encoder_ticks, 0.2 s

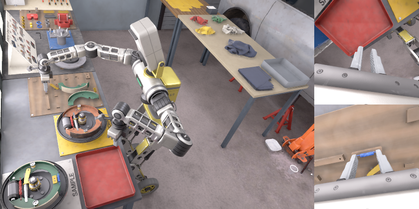R joints 90 31 -105 40 -79 77 6, 615 -342 36, 7 0 -100, 2 -100 0, 45. L joints 147 76 -121 117 -68 106 -9, 329 342 234, 0 0 -100, -76 -65 0, 19. Torso joints 365. Base. Camera 572 998 1165, -38 -62 -68, -91 36 18
3075,2404,851,2499,1154,2919,2120,45,3715,2912,667,3380,1276,3251,1949,19,365,0,0,2048

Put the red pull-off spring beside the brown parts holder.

3116,2422,850,2572,1147,2944,2172,75,3715,2912,667,3380,1276,3251,1949,19,365,0,0,2048
